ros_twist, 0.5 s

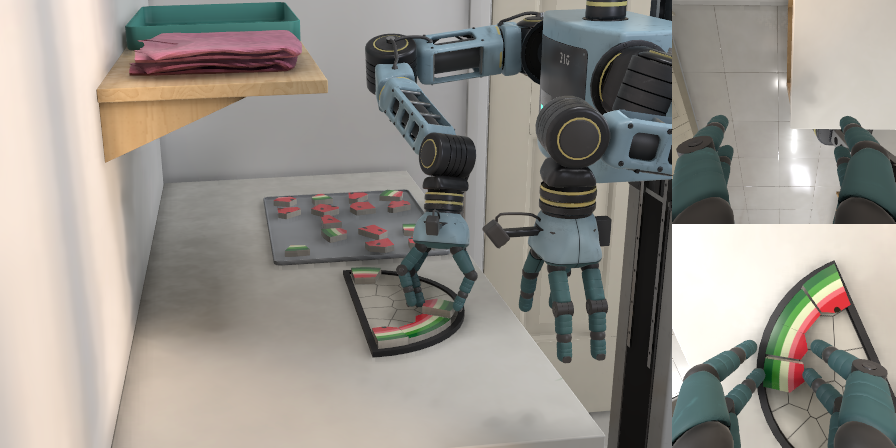R 339 122 43, 13 30 -94, 92 -40 0, 55, tips 19 -35 131, 19 35 131, -19 29 133, -19 -30 133. L 282 480 162, 0 0 -100, 0 -100 0, 112, tips 19 66 131, 19 -66 131, -19 -66 131, -19 66 131. Base. Camera 637 1388 602, -11 -94 -32, -99 12 -2

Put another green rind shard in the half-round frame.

right_twist: {linear: {x: -0.002, y: 0.006, z: -0.013}, angular: {x: 0.00, y: 0.00, z: 0.00}}
right_gripper: {position: 0.055}
right_thumb: {thumb_x: 0.000, thumb_y: 0.000, thumb_z: 0.000}
right_index: {index_x: 0.000, index_y: 0.000, index_z: 0.000}
right_middle: {middle_x: 0.000, middle_y: 0.000, middle_z: 0.000}
right_ring: {ring_x: 0.000, ring_y: 0.000, ring_z: 0.000}
left_twist: {linear: {x: 0.000, y: 0.000, z: 0.000}, angular: {x: 0.00, y: 0.00, z: 0.00}}
left_gripper: {position: 0.112}
left_thumb: {thumb_x: 0.000, thumb_y: 0.000, thumb_z: 0.000}
left_index: {index_x: 0.000, index_y: 0.000, index_z: 0.000}
left_middle: {middle_x: 0.000, middle_y: 0.000, middle_z: 0.000}
left_ring: {ring_x: 0.000, ring_y: 0.000, ring_z: 0.000}
cmd_vel: {linear: {x: 0.000, y: 0.000}, angular: {z: 0.000}}
